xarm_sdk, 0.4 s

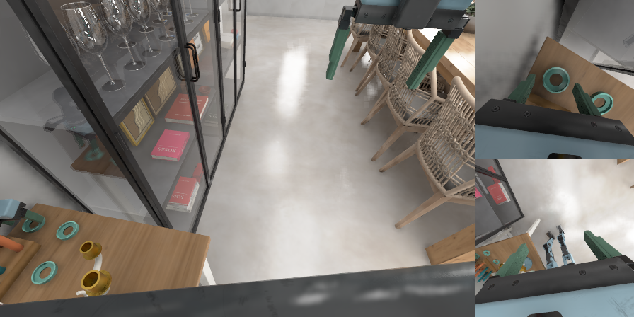R 430 -240 502, 0 -1 -100, -33 -94 1, 110. L 475 631 40, 19 1 -98, 2 -100 -1, 75. Base. Camera 130 -6 667, 65 -5 -75, -8 -100 0
right.set_servo_cartesian([429.9, -240.3, 501.9, 179.5, -0.1, -19.3])
right.set_gripper_position(850)
left.set_servo_cartesian([475.2, 631.4, 39.6, -179.6, -11.0, 0.9])
left.set_gripper_position(577)
base.move(0.0, 0.0, 0.0)

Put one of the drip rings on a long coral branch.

right.set_servo_cartesian([430.1, -240.4, 501.8, 179.5, -0.1, -19.3])
left.set_servo_cartesian([476.6, 626.1, 14.8, -179.5, -11.1, 0.9])
base.move(0.1, 0.0, 0.0)
